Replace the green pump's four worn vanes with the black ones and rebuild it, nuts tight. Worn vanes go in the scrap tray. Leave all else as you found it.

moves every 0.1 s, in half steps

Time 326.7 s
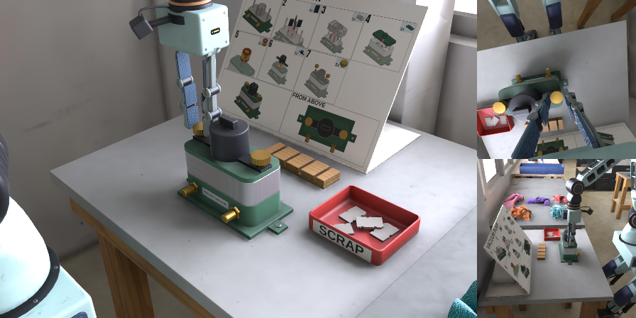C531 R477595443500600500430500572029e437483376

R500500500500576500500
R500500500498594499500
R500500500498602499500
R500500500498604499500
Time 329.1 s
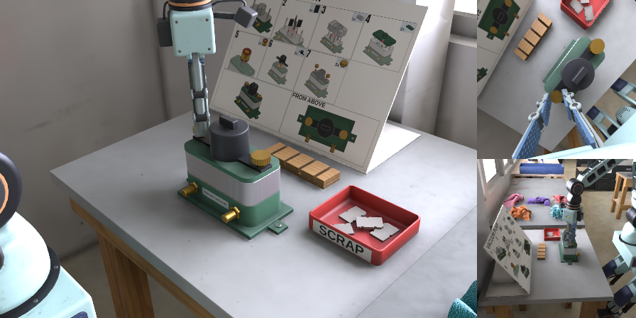C531 R477595443500600500506500400028e433483379

R498500499499538502500
R498500499500540500500
R498500499500538500500
R497500501500538500500
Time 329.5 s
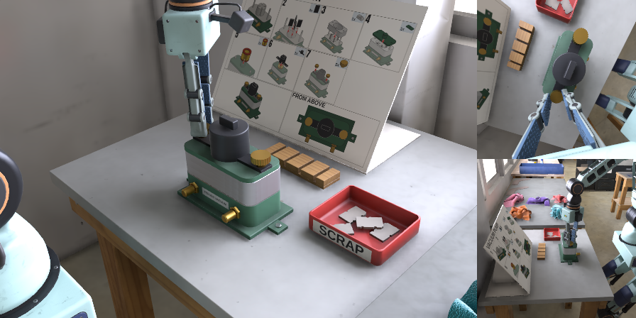C531 R477595443500600500477500403028e433483379

R497500501500540500500
R497500501500538500500
R497500501500528500500
R500500500500498500500
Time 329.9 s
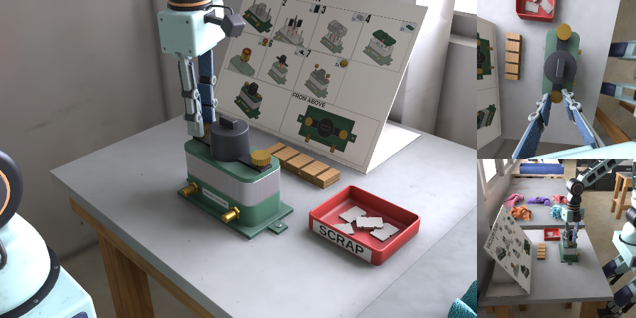C531 R477595443500600500457500410028e433483379

hold
hold
hold
hold
R500500500500512500500
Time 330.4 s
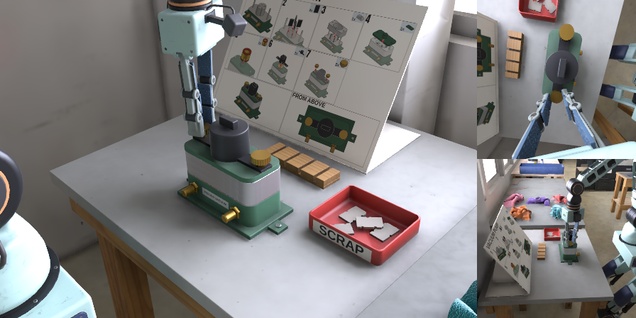C531 R477595443500600500460500409028e433483379

R500500500500524500500
R500500500500520500500
hold
hold
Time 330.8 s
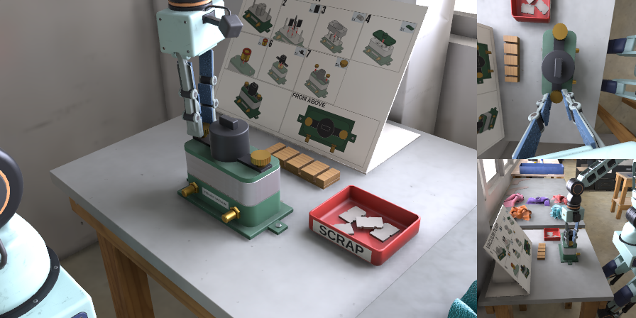C531 R477595443500600500452500412028e433483379

R500500500500504500510
R500500500500504500507
hold
hold
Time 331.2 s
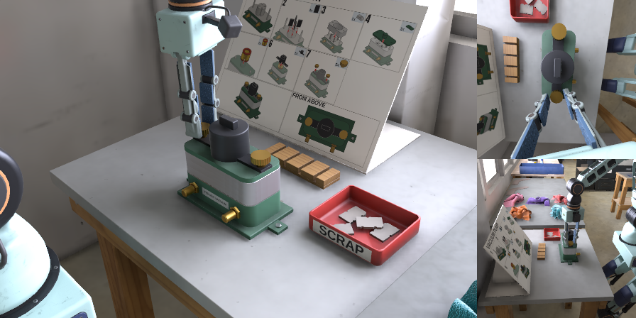C531 R477595443500600500450500413035e433483379

R500498500
R500488500
R500474500
R500444500
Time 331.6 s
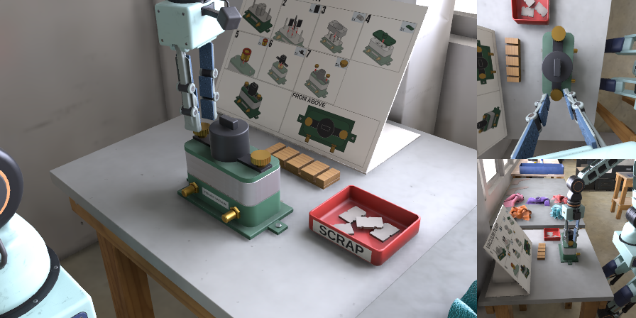C531 R477591443500600500450500413035e431482378

R500418500
R496404495500504500500
R494408491499506502540
R494434494499504502540
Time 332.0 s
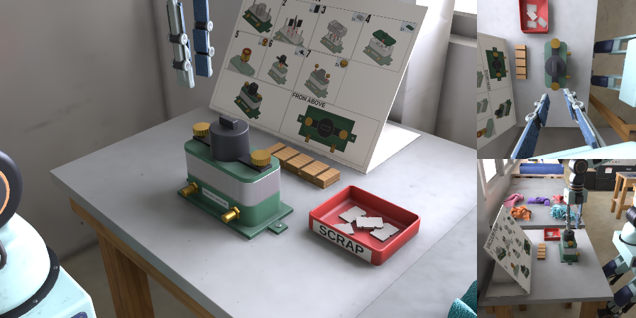C531 R476571441500600501448501415040e426481373

R498466496499504502540
R498494499499502502535
R500510500
hold
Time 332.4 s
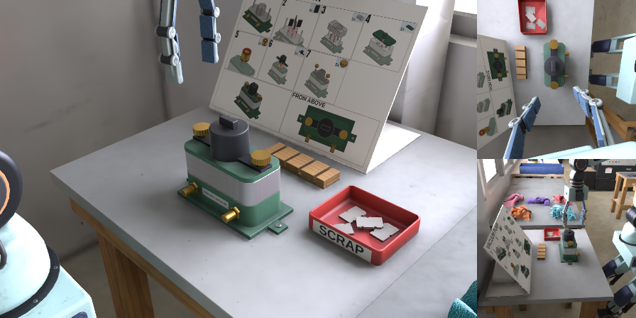C531 R476570441500600500447500415080e425481372

R500504500
hold
hold
hold
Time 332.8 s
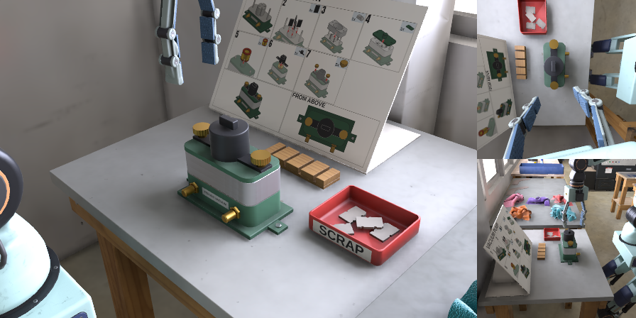C531 R476570441500600500447500415080e425481372

hold
hold
hold
hold
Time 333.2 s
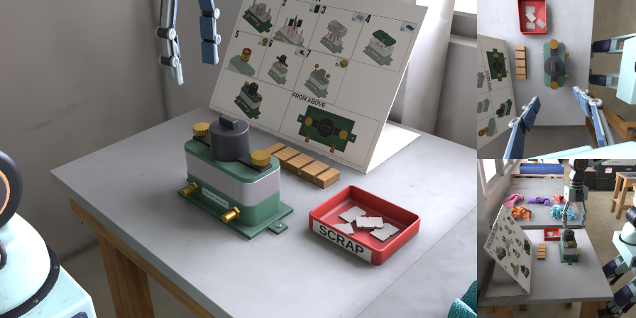C531 R476570441500600500447500415080e425481372

done
